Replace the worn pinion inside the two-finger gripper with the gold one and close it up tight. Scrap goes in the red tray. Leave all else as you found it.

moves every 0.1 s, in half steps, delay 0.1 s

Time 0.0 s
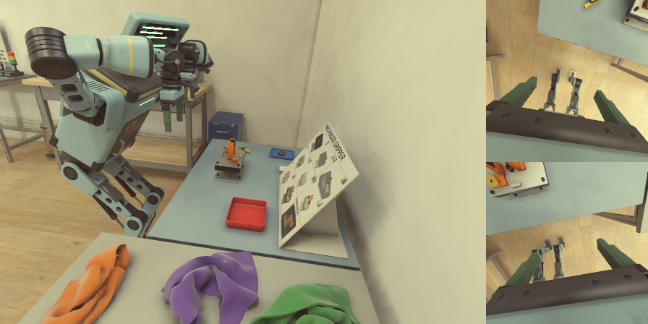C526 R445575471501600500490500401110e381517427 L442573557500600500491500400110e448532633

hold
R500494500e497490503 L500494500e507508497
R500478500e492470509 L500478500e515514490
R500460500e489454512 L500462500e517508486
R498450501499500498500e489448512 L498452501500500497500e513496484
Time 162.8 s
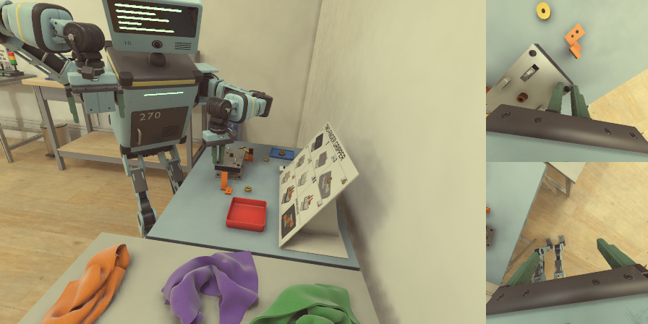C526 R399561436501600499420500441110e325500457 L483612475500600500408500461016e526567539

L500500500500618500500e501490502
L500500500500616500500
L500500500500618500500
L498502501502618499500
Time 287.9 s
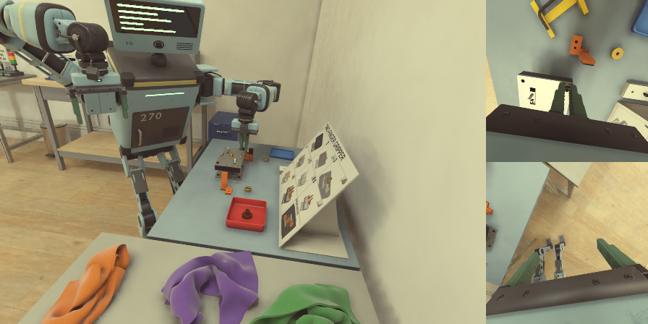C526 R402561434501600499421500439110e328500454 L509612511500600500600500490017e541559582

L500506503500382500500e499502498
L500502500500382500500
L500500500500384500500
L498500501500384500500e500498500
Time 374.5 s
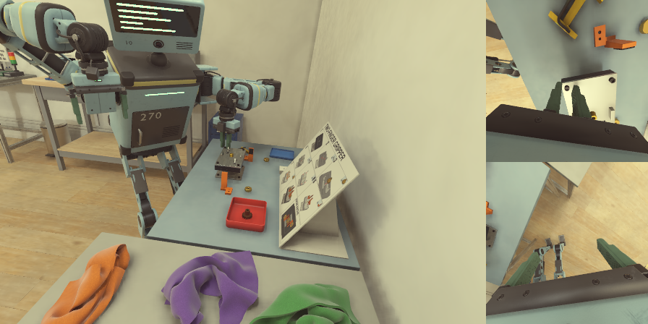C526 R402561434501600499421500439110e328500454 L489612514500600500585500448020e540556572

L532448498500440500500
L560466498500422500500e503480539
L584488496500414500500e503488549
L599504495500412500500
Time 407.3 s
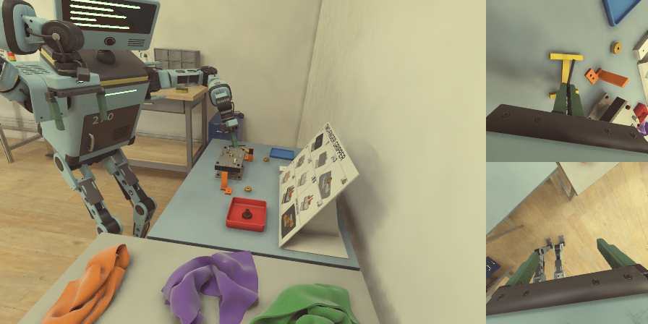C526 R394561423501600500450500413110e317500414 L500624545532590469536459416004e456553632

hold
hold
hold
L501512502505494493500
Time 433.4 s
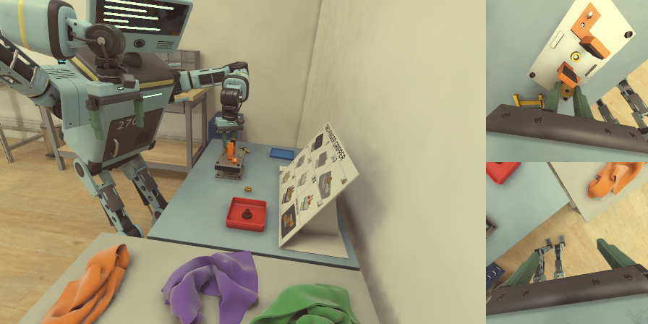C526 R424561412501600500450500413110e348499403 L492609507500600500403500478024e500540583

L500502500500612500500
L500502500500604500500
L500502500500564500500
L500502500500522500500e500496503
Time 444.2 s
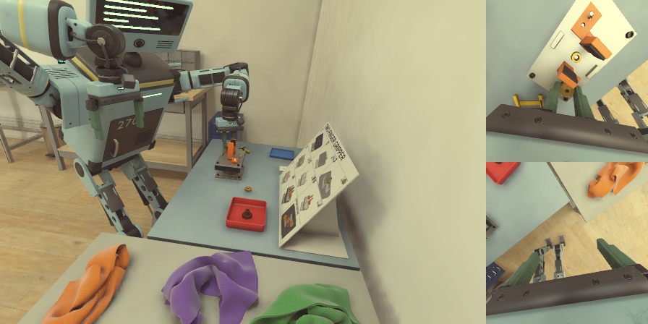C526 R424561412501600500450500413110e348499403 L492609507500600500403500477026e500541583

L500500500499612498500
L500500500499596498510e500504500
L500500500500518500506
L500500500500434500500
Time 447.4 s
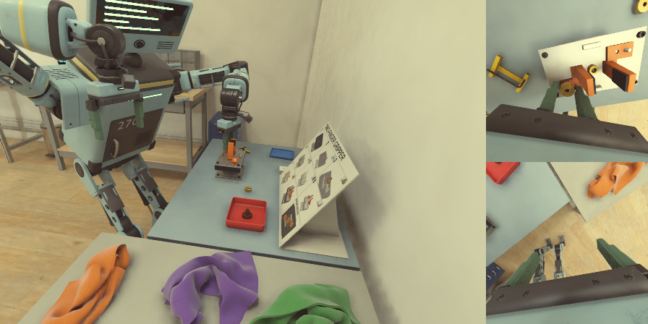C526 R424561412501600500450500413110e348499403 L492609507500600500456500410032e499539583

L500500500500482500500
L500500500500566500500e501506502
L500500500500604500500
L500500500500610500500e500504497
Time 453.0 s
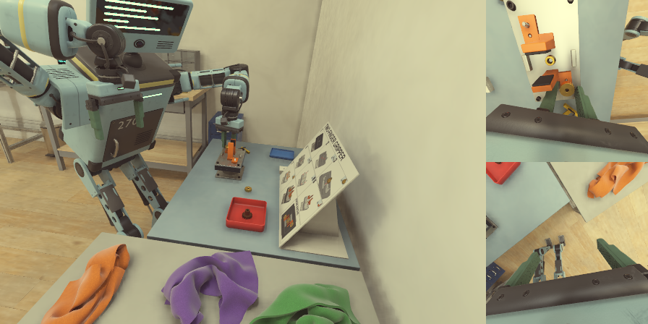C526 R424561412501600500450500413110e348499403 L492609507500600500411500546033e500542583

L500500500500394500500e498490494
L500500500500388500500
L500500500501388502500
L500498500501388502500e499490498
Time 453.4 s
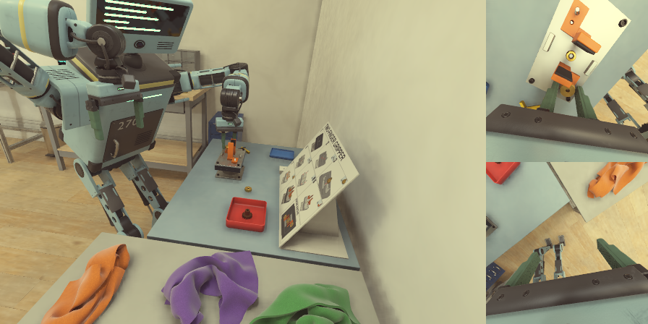C526 R424561412501600500450500413110e348500403 L492610507500600500404500473032e500541583

L500500500500388500500
L500500500500390500500
L500502500500390500500e499492498
L500500500500404500485
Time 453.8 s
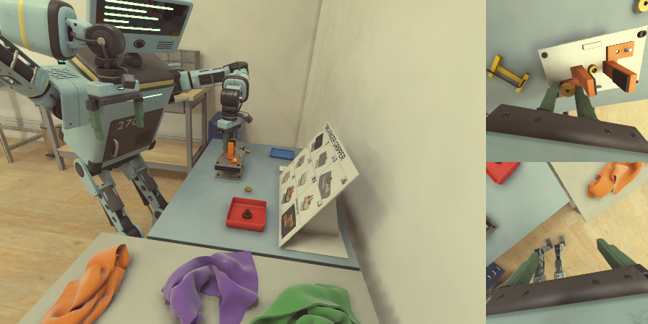C526 R424561412501600500450500413110e348499403 L492610507500600500456500410032e500540583

L499500498500482500500
L500500500500566500500e501504504
L500502500500604500500
L500502500500612500500e501508502
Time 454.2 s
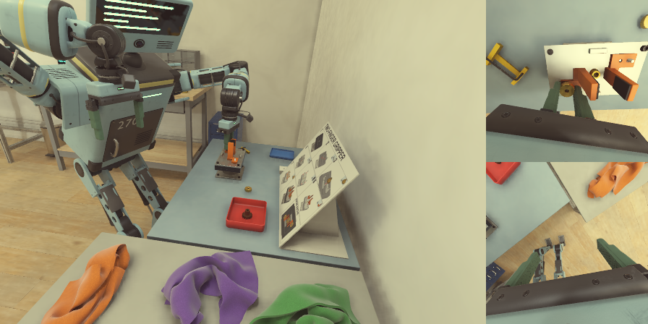C526 R424561412501600500450500413110e348499403 L492609507500600500452500412026e499539583

L500500500500614500500
L500500500500612500500e501506502
L500502500500612500500
L500502500500612500500e501504504
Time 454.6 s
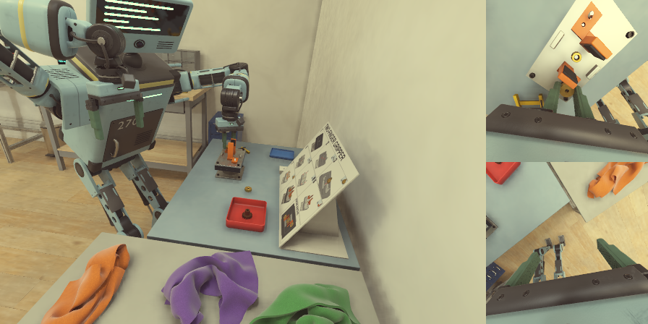C526 R424561412501600500450500413110e348499403 L492610507500600500403500477026e500541583

L500500500500610500500
L500500500500596500510
L500500500500518500506e500500500
L500500500500434500500
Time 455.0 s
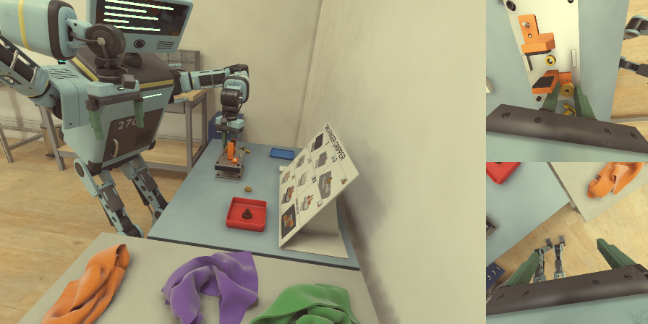C526 R424561412501600500450500413110e348499403 L492610507500600500411500546035e500543583

L500500500500398500500e499494498
L500502500500390500500
L500500500500388500500e498490501
L500498500498388501500
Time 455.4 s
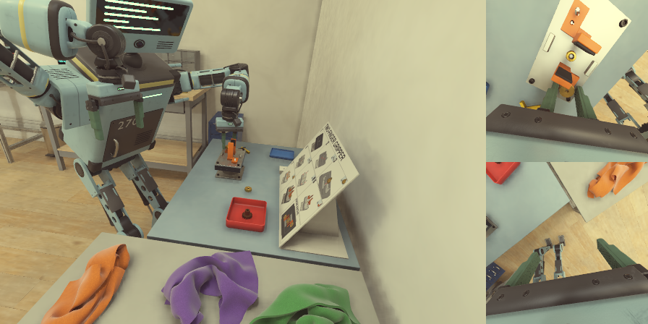C526 R424561412501600500450500413110e348499403 L492610507500600500404500473032e500542583

L500500500498388501500e497490497
L500500500500388500500
L500500500500390500500
L500500500500404500486e499494498
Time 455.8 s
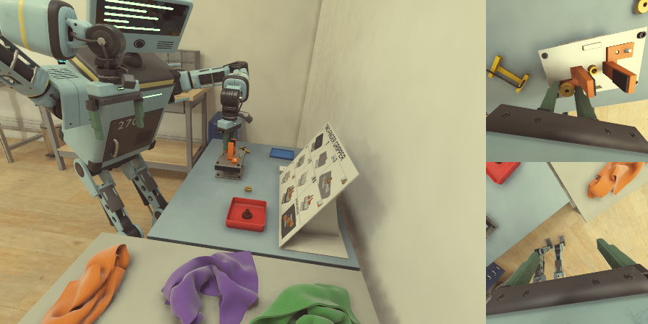C526 R424561412501600500450500413110e348499403 L493610507500600500456500410032e499539583

L500500500500482500500
L500500500500566500500e500500500
L500500500500604500500
L500500500500610500500
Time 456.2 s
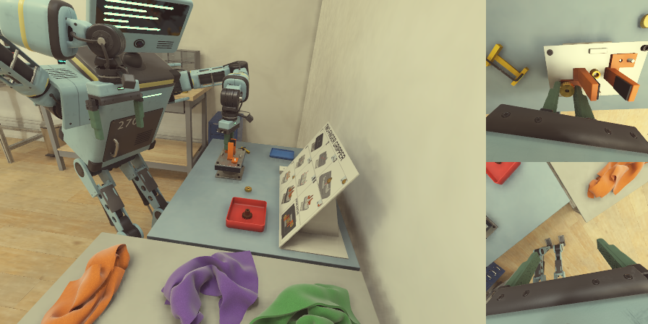C526 R424561412501600500450500413110e348499403 L492610507500600500451500413026e499539583

L500500500500610500500e501506504
L500500500500612500500
L500500500500612500500
L500500500500610500500e501506502
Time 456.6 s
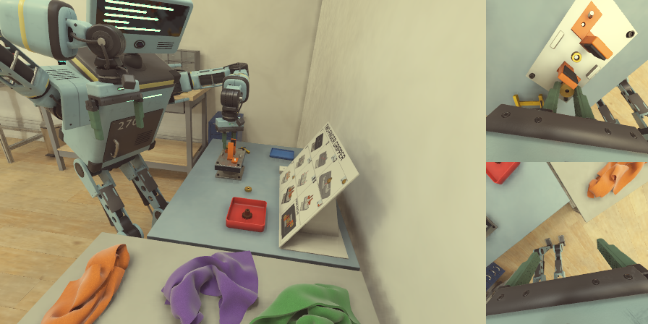C526 R424561412501600500450500413110e348500403 L492610507500600500402500478026e500541583

L500500500500610500500
L500500500499596498510e500502500
L500500500499518498506
L500500500500436500500
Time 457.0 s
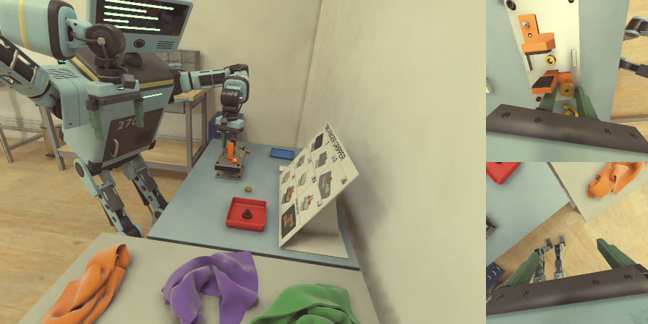C526 R424561412501600500450500413110e348499403 L492610507500600500410500544034e500543583

L498500501501396502500e499492498
L500500500500388500500
L500500500500388500500
L500500500500388500500e498490501
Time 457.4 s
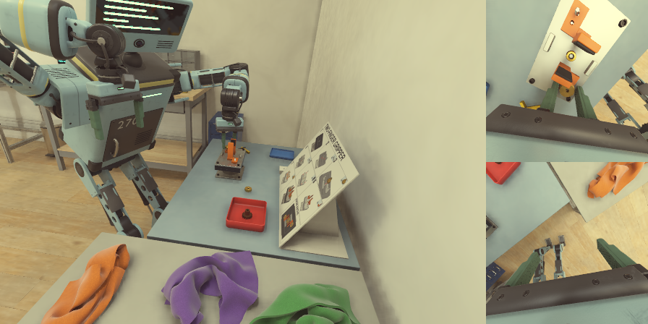C526 R424561412501600500450500413110e348499403 L492610507500600500401500483032e500541583

L500500500500390500500
L499500498498388501500e497488497
L500498500498390501500
L500498500500404500485
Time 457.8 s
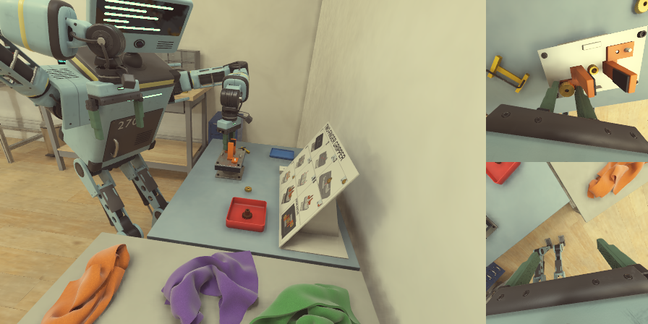C526 R424561412501600500450500413110e348499403 L492610507500600500447500415032e499539583

L500502500501482502500
L500502500500566500500e500502500
L500502500500604500500
L500502500500612500500
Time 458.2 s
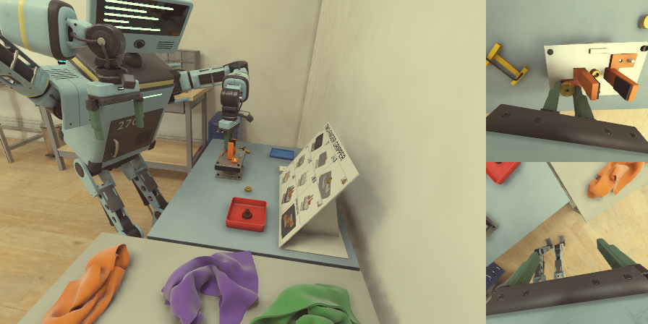C526 R424561412501600500450500413110e348499403 L492610507500600500461500408025e499539583

L500502500500612500500e502508499
L500502500500614500500
L500502500500612500500e501506502
L500502500500610500500
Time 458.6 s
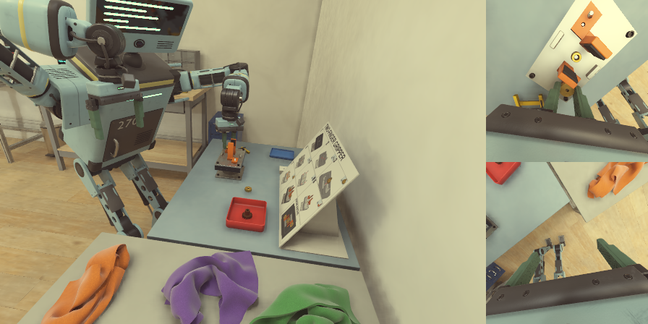C526 R424561412501600500450500413110e348499403 L492610507500600500403500478025e500541583

L500502500500610500500e501508502
L500502500500604500500
L500502500500566500500
hold
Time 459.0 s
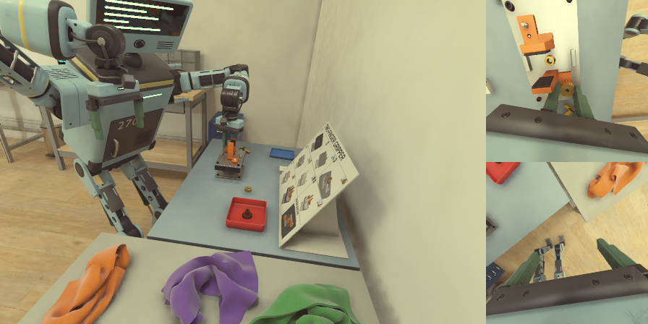C526 R424561412501600500450500413110e348499403 L492610507500600500414500552025e500543583

L500502500500504500500
hold
hold
L500502500500452500510e498490501
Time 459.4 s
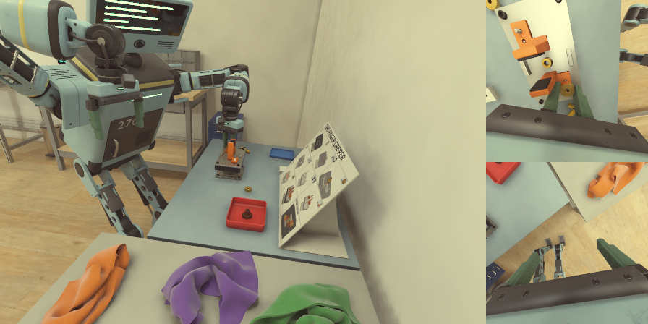C526 R424561412501600500450500413110e348499403 L492610507500600500417500556025e500543583

L500502500500406500507
L500502500500390500500
L500502500500388500500e499494498
L500502500500388500500
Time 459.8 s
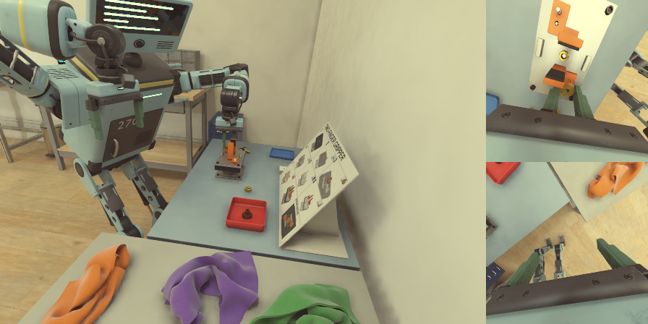C526 R424561412501600500450500413110e348499403 L492610507500600500400500494025e500542583

L500502500500388500500e499492498
L500500500498388501500
L500498500498390501500e497488500
L500500500500388500500
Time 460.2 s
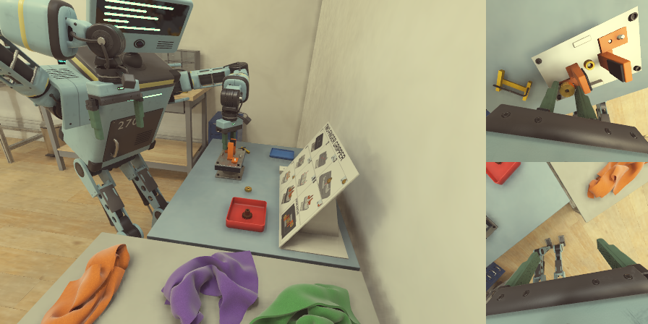C526 R424561412501600500450500413110e348499403 L492610507500600500430500428032e500540583

L500498500500404500478
L500500500500480500500
L500500500500560500500e500500500
L500500500500598500500
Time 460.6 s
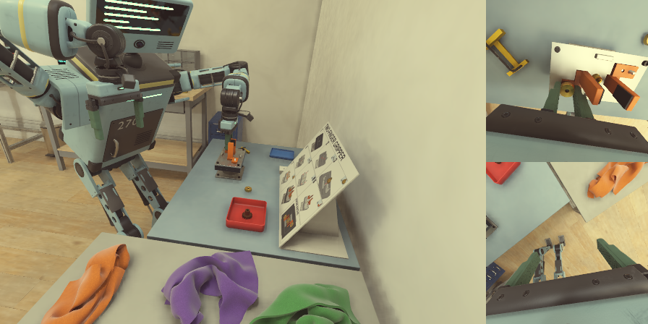C526 R424561412501600500450500413110e348499403 L492610507500600500472500404024e499539583

L500500500500590500508
L500500500500518500500
L500500500500438500500e498490494
L500500500500402500500
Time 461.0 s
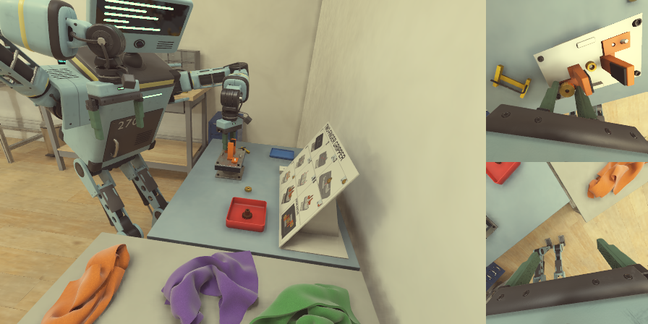C526 R424561412501600500450500413110e348499403 L492610507500600500442500419032e500541583

L500498500500412500478
L500500500500484500500
L500500500500560500500e500500500
L500500500500598500500
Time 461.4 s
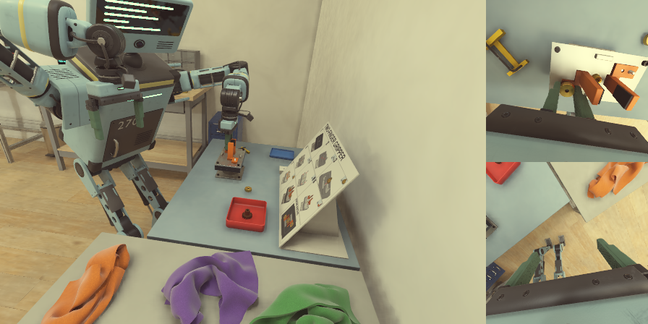C526 R424561412501600500450500413110e348499403 L492610507500600500471500404026e499539583

L500500500500590500507
L500500500500516500500
L500500500500438500500e499494498
L499500498500402500500
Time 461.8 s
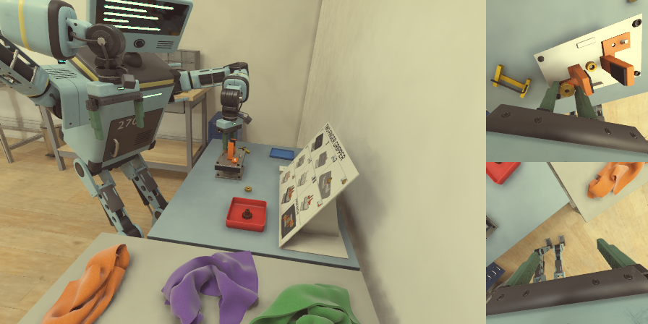C526 R424561412501600500450500413110e348499403 L492610507500600500442500419032e500541583

L500500500500410500478e498490494
L500500500500484500500
L500500500500562500500
L500500500500596500500e501506502
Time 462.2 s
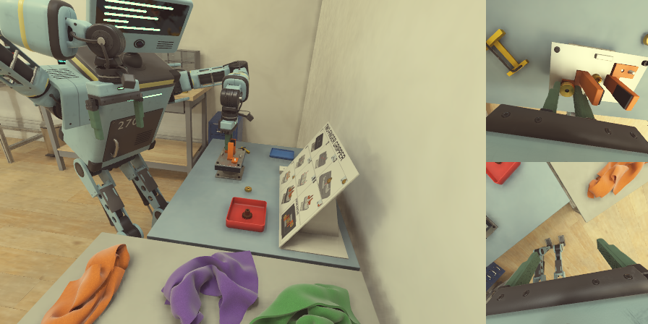C526 R424561412501600500450500413110e348499403 L492610507500600500471500404026e499539583

L500500500500590500506
L500500500500518500500
L500500500500438500500e498492501
L500500500500402500500
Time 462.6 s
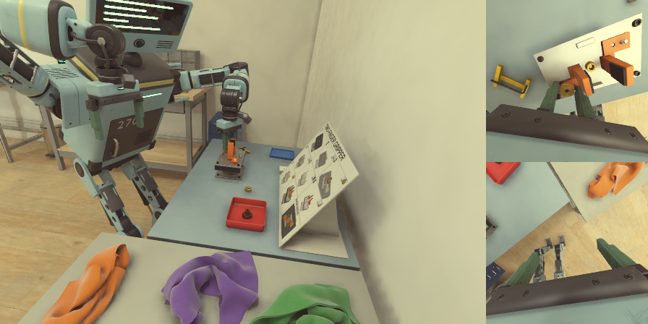C526 R424561412501600500450500414110e348499403 L492610507500600500442500419032e500540583

L500500500500412500478
L500498500498484501500
L500500500498560501500e500500503
L500500500500596500500
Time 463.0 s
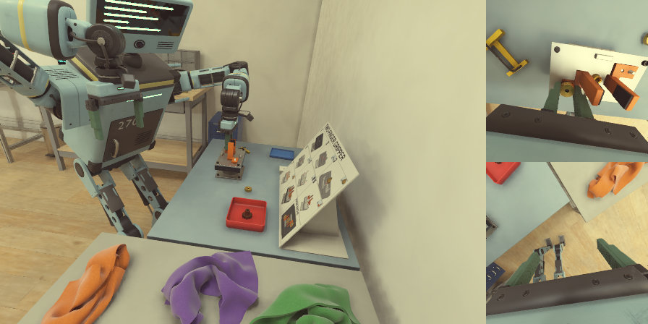C526 R424561412501600500450500413110e348500403 L492610507500600500471500404024e499540583

L500500500502590499508
L500500500500518500500
L500500500500438500500e499494498
L500500500500402500500
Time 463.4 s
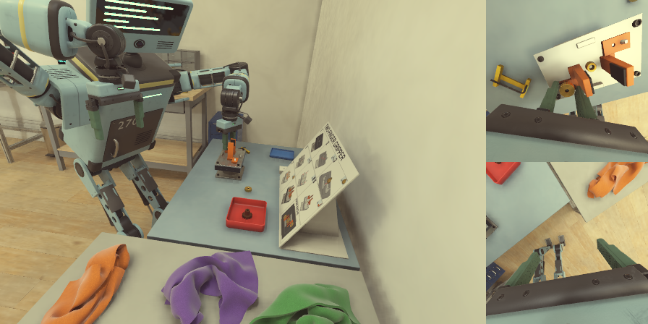C526 R424561412501600500450500413110e348499403 L492610507500600500442500419032e500540583

L500500500500410500478
L500500500500484500500e500496503
L500500500500562500500
L500500500500598500500e501504504
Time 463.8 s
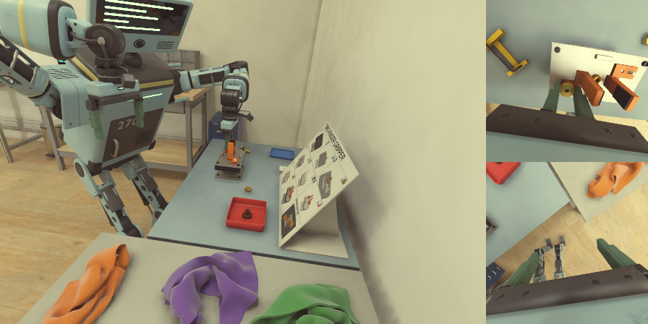C526 R424561412501600500450500413110e348499403 L492610507500600500471500404026e499539583

L500500500500596500500
L500500500500562500500
hold
L500500500500506500500
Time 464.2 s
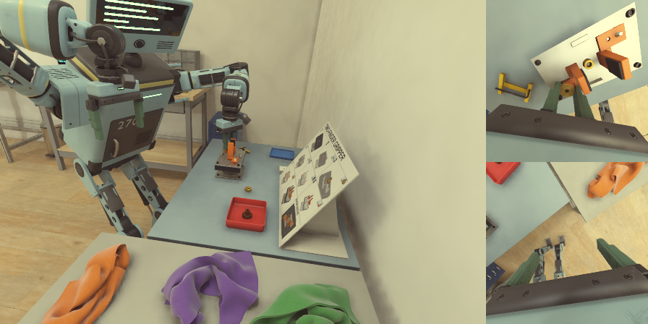C526 R424561412501600500450500413110e348499403 L493610507500600500427500432025e500541583

hold
L500500500500504500510
L500500500500504500507
L500500500500502500500
hold
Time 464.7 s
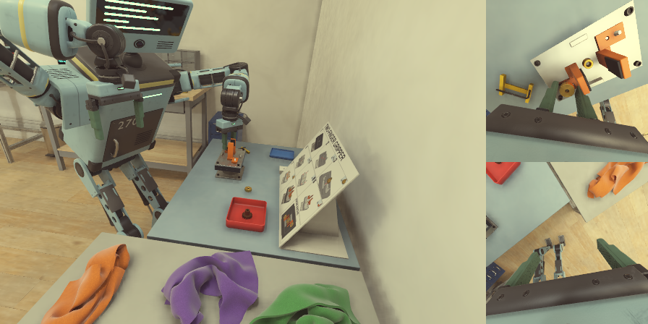C526 R424561412501600500450500413110e348499403 L493610507500600500425500434032e500541583

L500496500
L500470500500502500500
L499440498e493468503
L502414493500504500500e489454499
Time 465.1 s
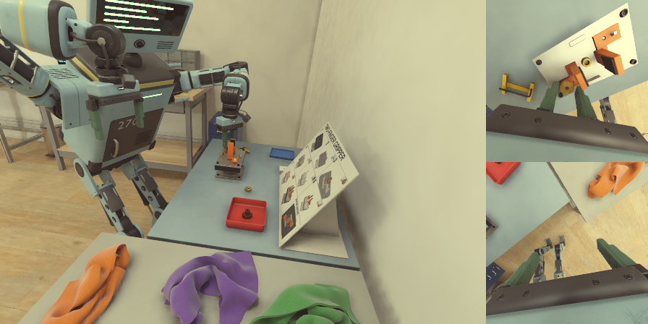C526 R425561412501600500450500413110e348499403 L493605507500600500425500434032e499540583

L506406482500508500500
L521426452500510500500
L534456421500510500508
L542494405501510502500
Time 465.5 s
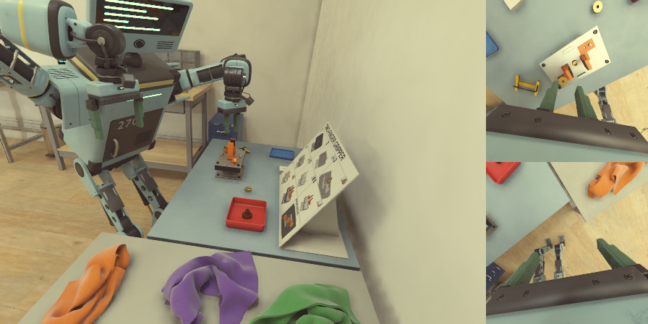C526 R424561412501600500450500413110e348499403 L495589502500600499422500438032e498531580

L544516401500508500500e498508399
L545526402500506497500
L544528401499506498500
L544538401499508498500
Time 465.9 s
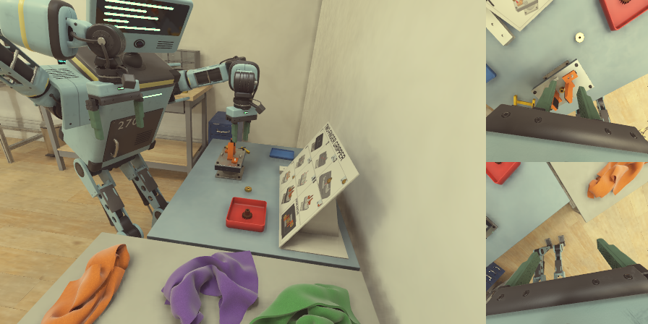C526 R424561412501600500450500413110e348499403 L505591478500600500418500443040e497533558

L543546407499508498500
L534568427499508498500
L526590446499508498500e479554432
L515604470499508498500e487552459
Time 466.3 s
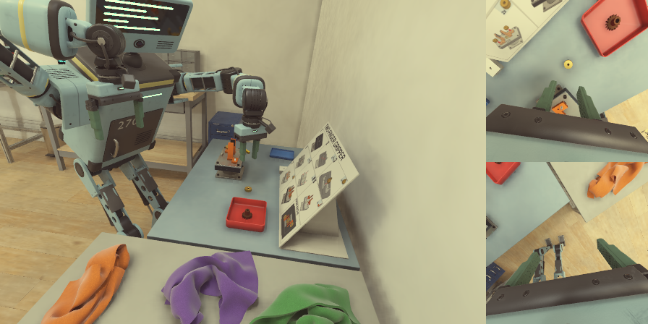C526 R424561412501600500450500413110e348499403 L512600462499600500415499448040e493542537

L507602489500508497500
L504588499
L501566502499504498500
L500534500
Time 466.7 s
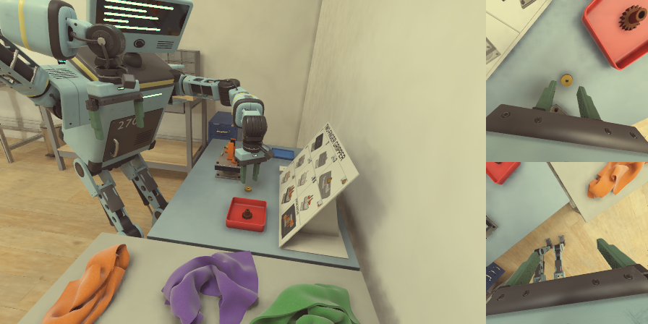C526 R425561412501600500450500413110e348499403 L514623458500600500412500453040e491554530

hold
L500500500
hold
L500502500
L502512499
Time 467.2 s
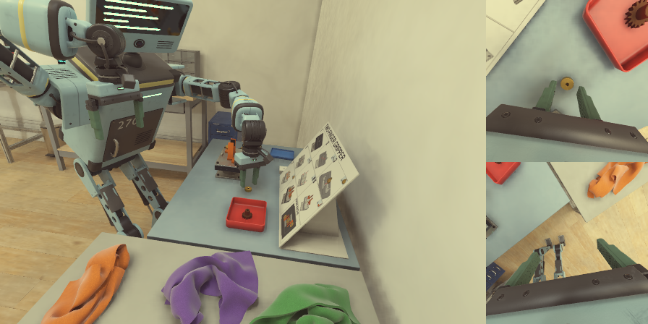C526 R424561412501600500450500413110e348499403 L514626458500600500411500454040e491556531

L502524499
L502528499
L502526499
L500514500
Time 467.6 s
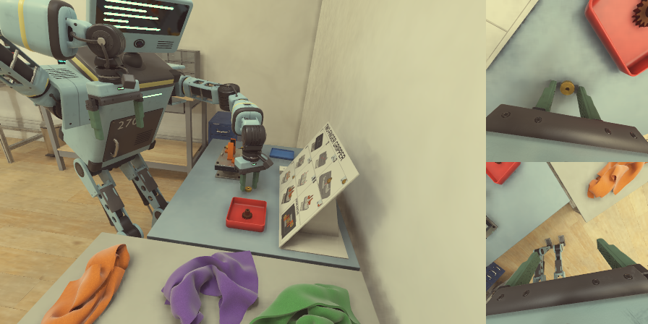C526 R424561412501600500450500413110e348499403 L514630458500600500411500454040e491559530

hold
L500500500
L500500500500500500473
hold
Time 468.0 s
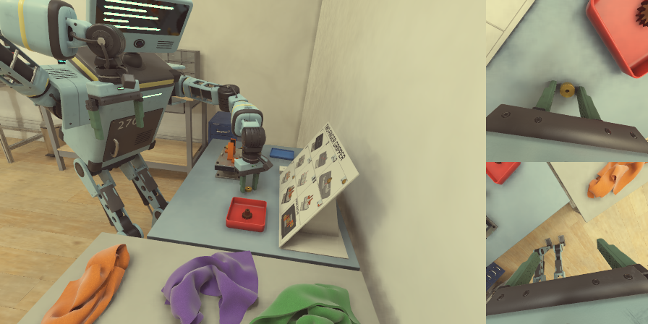C526 R424561412501600500450500413110e348499403 L514631458500600500411500454040e490560530

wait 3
L500500500
hold
hold
L500472500500490500500
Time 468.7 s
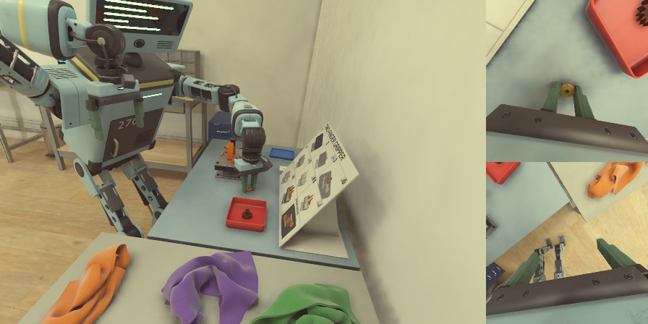C526 R424561412501600500450500413110e348499403 L514632458500600500411500454026e490560530

L498440501500478500500
L495414509500464500500e509440518
L486406521501450502500
L474408538500442500500
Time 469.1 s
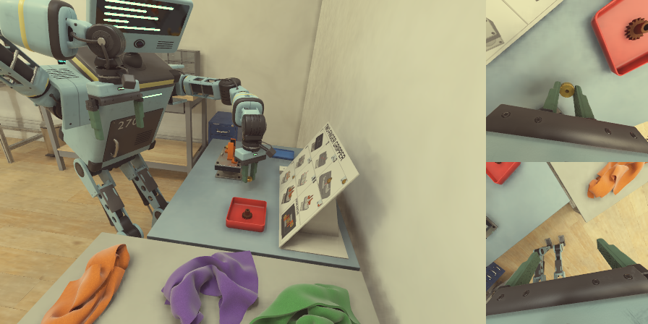C526 R424561412501600500450500413110e348499403 L513618459501600500423500436026e492553532

L464418554500442500500
L459432567500446503500
L455446572500450503500e515452580
L462462561501460502500e507458563
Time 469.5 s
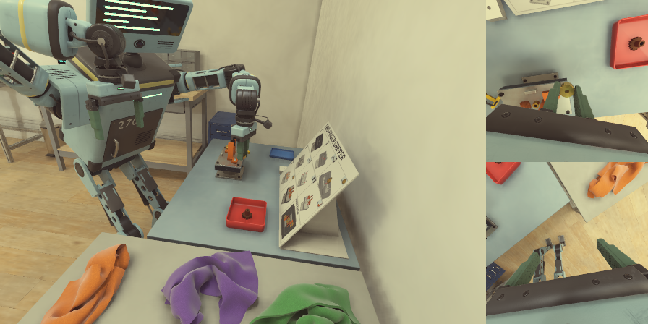C526 R424561412501600500450500413110e348499403 L506601471500600499456499410026e496540546

L472472545501470502500
L484486525501484502500
hold
L500500500
